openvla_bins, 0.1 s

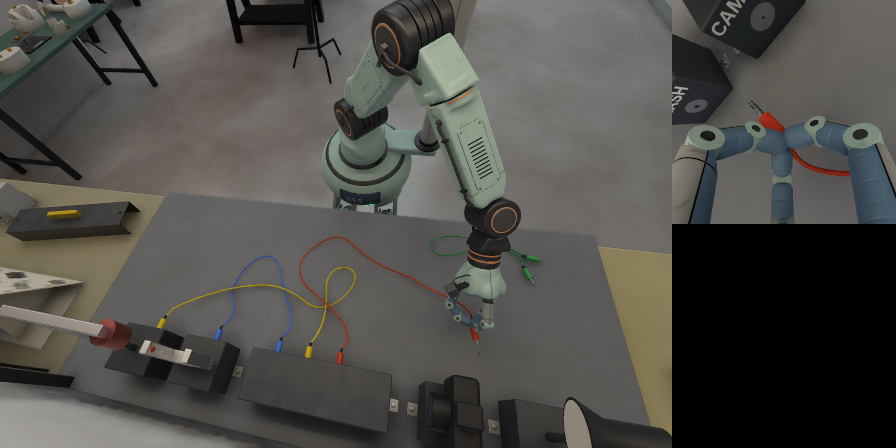R 295 219 648, 0 95 32, -3 -32 95, 0, tips 0 -6 131, 9 3 134, -9 3 133. Base. Camera 753, -9 -54 -84

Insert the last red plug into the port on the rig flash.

144 136 124 125 136 134 21 128 128 128 128 128 128 128 128 128 128 128 128
